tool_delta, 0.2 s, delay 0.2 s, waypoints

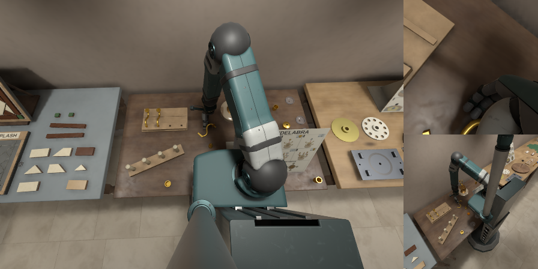R 19 865 397, -9 80 -59, 11 60 79, 43, tips 15 18 124, 24 76 125, 6 76 125. Base. Head 0 69. Camera 898, 0 93 36, 100 0 0

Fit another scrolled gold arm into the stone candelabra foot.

R489494504500509512500t500501500i500499500m500500500 E500499
